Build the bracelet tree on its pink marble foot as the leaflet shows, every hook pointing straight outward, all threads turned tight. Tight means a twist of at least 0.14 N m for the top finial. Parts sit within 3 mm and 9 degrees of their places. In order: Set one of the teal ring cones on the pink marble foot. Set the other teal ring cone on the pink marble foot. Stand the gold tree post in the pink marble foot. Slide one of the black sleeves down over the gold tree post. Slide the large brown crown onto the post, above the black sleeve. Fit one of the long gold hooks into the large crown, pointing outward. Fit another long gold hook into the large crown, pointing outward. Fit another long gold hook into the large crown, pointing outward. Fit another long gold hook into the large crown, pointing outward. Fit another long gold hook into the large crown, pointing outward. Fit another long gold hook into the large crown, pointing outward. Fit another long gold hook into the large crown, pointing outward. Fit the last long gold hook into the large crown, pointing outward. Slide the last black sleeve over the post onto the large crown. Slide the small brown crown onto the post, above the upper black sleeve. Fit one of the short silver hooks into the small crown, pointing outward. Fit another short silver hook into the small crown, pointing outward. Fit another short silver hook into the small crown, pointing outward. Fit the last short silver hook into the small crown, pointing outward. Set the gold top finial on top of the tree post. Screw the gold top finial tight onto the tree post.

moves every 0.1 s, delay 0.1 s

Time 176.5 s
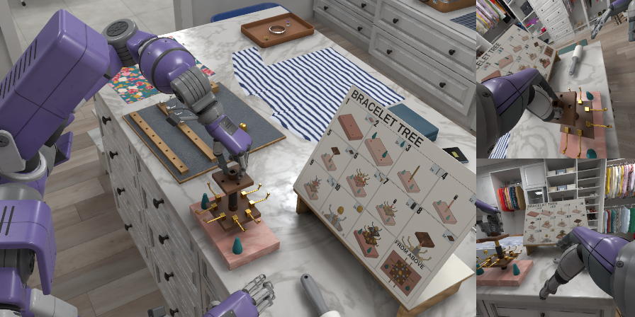C540 R498714405509564576588459524096t515488623i521606624m504606625r487607622e409710327 L496700479502600500413502549008t515469624i515436625m507455563r489456555e429655551

L500505500
L500505500
L500505500
L500504500
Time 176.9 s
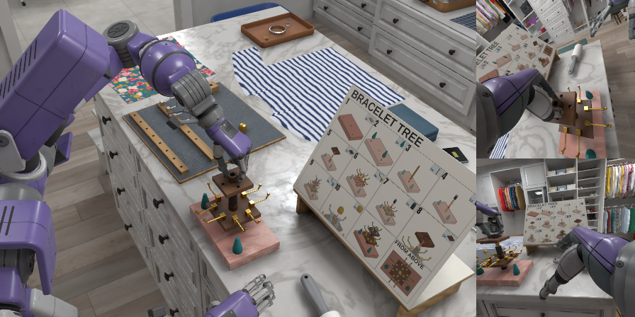C540 R498714405509564576588459524096t515488623i521606624m504606625r487607622e409710327 L496702479502600500413502549008t515469624i515436625m507455563r489456555e429656552

L500504500
L500505500
L500505500499499500500
L500505500
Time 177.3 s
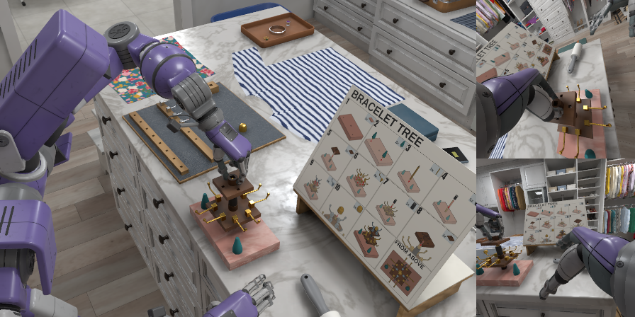C540 R498714405509564576588459524096t515488623i521606624m504606625r487607622e409710327 L496704479502600499412502548008t515469624i515436625m507455563r489456555e429657552

L500505500
L500505500
L500504500
L500504500
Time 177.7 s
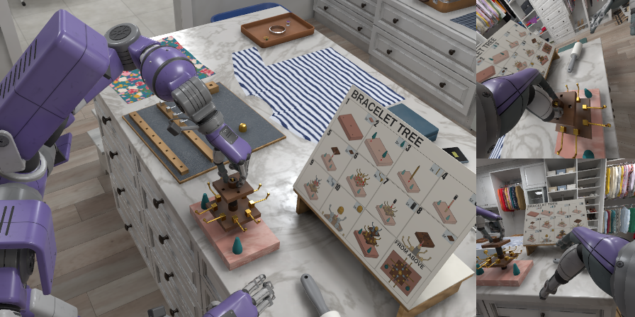C540 R498714405509564576588459524096t515488623i521606624m504606625r487607622e409710327 L496706479502600499412502548008t515469624i515436625m507455563r489456555e429658552

L500505500
L500504500
hold
hold
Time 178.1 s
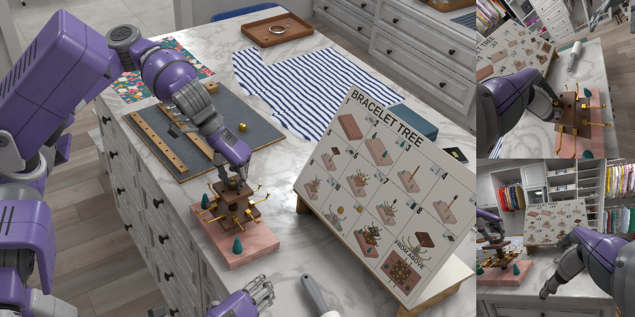C540 R498714405509564576588459524096t515488623i521606624m504606625r487607622e409710327 L496708479502600499412502548009t515470624i515436625m507455563r489456555e429658552

Lt501490497i502510497
Lt500501500i500501500
Li500499500
Lt500501500i500498500
Lt500501500i500498500
Lt500502500i500498500
Lt500509500i500493500m500501504r500502504
Lt500511500m500502507r500501505
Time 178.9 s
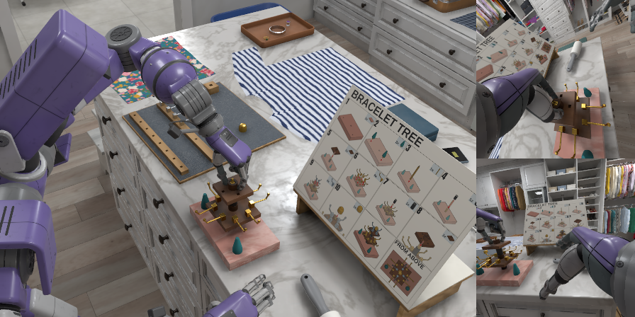C540 R498714405509564577588459524096t515488623i521606624m504606625r487607622e409710327 L496708479502600499412502548016t515474624i515431625m507455564r489457556e429659552

Lt500510500m500502508r500501505
Lt500504500m499500506r501501505
L500499500t500499500m499499504r501501505
L500498500r500501504
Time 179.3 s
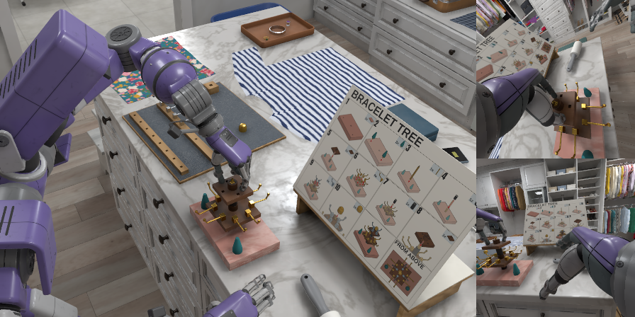C540 R498714405509564576588459524096t515488623i521606624m504606625r487607622e409710327 L496708479502600499412502548026t515482624i515426625m506456572r490459564e429659552

L500494501m500500502
L500488501500499500500
L499482510500495500500e493489501
L498478526500488500500
